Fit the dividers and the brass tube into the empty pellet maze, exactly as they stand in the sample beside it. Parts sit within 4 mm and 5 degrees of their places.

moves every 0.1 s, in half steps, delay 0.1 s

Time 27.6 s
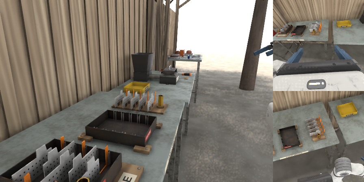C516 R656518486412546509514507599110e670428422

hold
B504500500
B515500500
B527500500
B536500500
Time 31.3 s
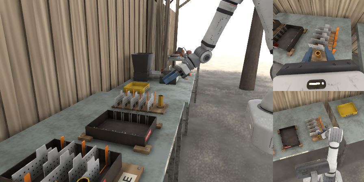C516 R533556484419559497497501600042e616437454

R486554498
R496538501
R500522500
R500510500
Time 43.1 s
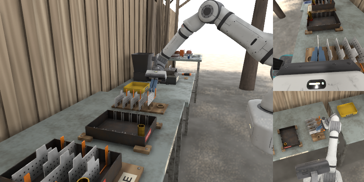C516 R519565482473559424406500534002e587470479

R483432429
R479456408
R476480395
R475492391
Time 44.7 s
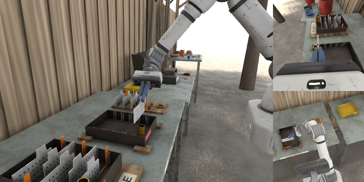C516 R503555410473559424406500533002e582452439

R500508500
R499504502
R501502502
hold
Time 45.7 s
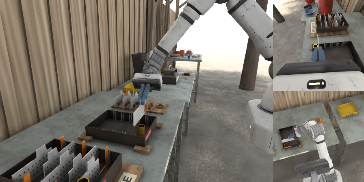C516 R503557409473559424406500533002e581454439

R500530500
R500536500
R500542500
R500542500
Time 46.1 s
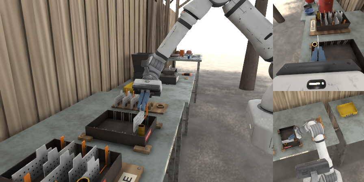C516 R503564409473558423406500533002e578457440

R500544500
R500540500
R500534500
R500524500
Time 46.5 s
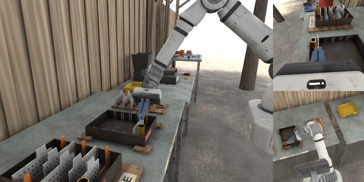C516 R503573409473558423406500533002e573462441

R500514500
R500506500
hold
hold
R500506500500500500518
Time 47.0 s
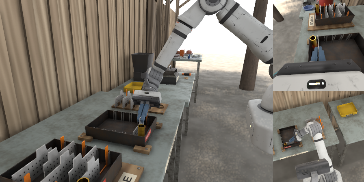C516 R503575409473558423406500533002e571464442

hold
hold
hold
hold
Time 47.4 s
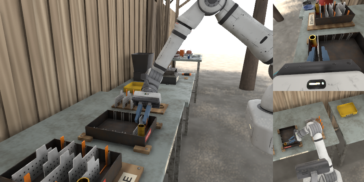C516 R503576409473558423406500533020e571465442

hold
R500494500
R502486501
R501470504
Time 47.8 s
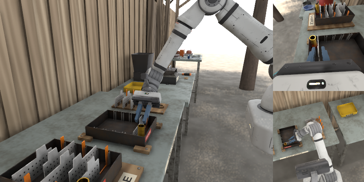C516 R503575409473558423406500533020e571464442

R500450508502500499500
R497440526507500496500
R494444550516500494500
R487464580523500492500
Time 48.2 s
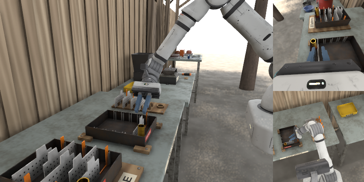C516 R502565413474561426406500534020e576459441

R483486603531500488500
R480502619535500487500
R480508625537500486500
R480508627539500486500
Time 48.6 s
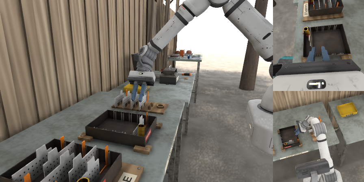C516 R499562435479578441406500533020e580456445

R480506627539500486500
R480506627539500486500
R480506627539500486500
R480504627537500486500
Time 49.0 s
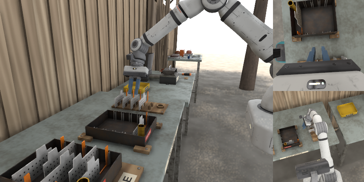C516 R494563461487592464406500533020e578461451

R480504627537500486500
R482504622537500488500
R483504610534500489500
R488506586527500491500
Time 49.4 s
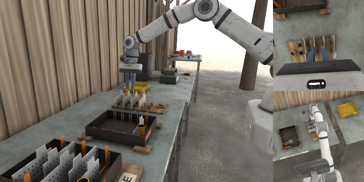C516 R490564486496599489406500534020e573469457

R492510556519500493500
R496510528
R497506510
R501506502
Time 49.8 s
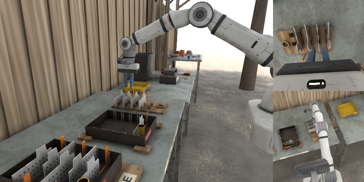C516 R488565497500600500406500534020e569476460

hold
hold
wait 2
R499504498
R499508498
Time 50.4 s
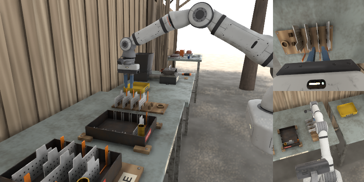C516 R489566497499600500406500533020e569476460

R499520498502498501500
R498532499
R501538498
R500536500500500500479
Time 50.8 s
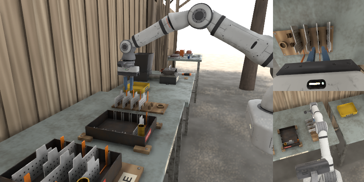C516 R488570497499600500405499533020e568477460

R500526500
R500514500
R500504500
hold
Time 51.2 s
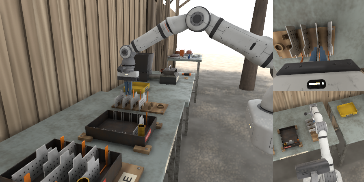C516 R488576497499600500405499533004e567480460

hold
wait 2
R500492500
R500482500
R501456498
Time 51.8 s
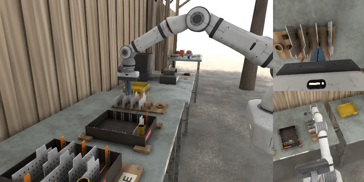C516 R488576497499600500405499533002e567480460

R502434494
R501422482500496500500
R503428468500488500500
R504450451501472498500
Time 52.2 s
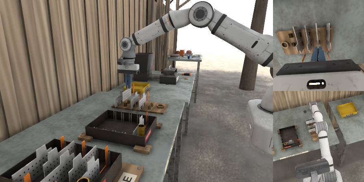C516 R488564495499600500405499532002e569474458

R505474439498454499500
R505492433498436499500
R507498433498426499500
R507498431500420500500
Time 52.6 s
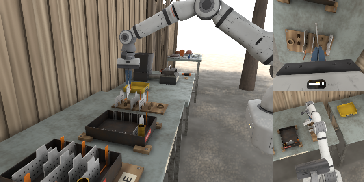C516 R489557484499600500400499502002e572467452

R505498431500420500500
R505498433500420500500
R505500433498420499500
R507500433498418499500
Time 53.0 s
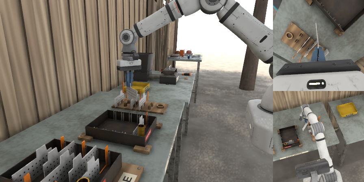C516 R490557469499600500415500447002e574462445

R505498433500418500500
R505498431500420500500
R505500431500420500500
R505498433498420499500
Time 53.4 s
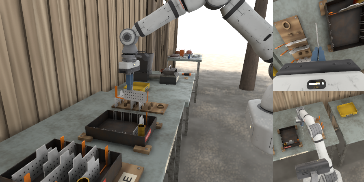C516 R492557455500600500458500409002e575459438

R507498433498420499500
R507500433500420500500
R505500433500418500500
R505498433500418500500
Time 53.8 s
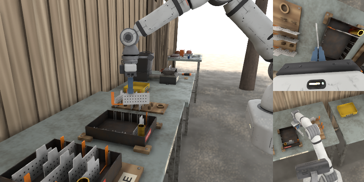C516 R493557441500600500514500401002e576457432

R505498433498420499500
R505498433498420499500
R505500433500420500500
R506502437500426500500
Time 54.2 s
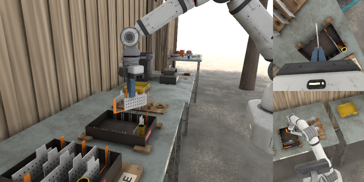C516 R494557427500600500566500425002e577455425

R505506447500436500500
R504512464500456500500
R502518478500474500500
R501518490500488500500
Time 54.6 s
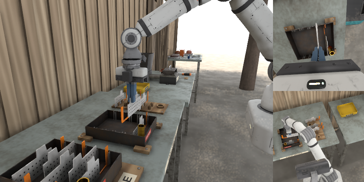C516 R495559416500600500592500461002e577455420

R501516498
R500510500
R500504500
R500500500
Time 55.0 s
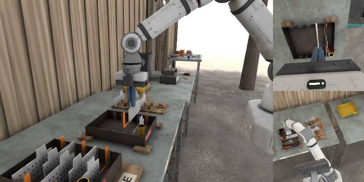C516 R495562415500600500594500467002e576456419

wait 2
R500500500500498500500
R501504498499498502500
R501512498
R501518498
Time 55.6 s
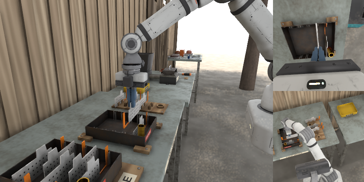C516 R495563415500600500594500467002e576456419

R501530498
R499538498
R500542500
R500540500
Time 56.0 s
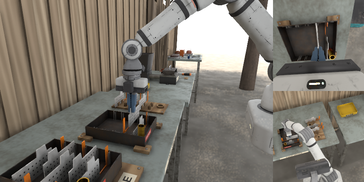C516 R495569415499600500594501467002e574459419

R500534500
R500526500
R500514500
R502506501
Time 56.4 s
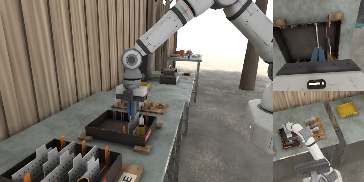C516 R495576415499600500594501467002e571462419

hold
hold
R500504500500500500519
hold
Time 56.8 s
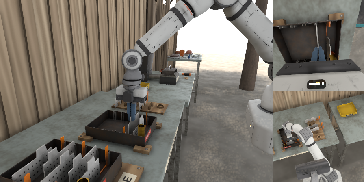C516 R495576415499600500594501467002e571462419

hold
hold
hold
hold
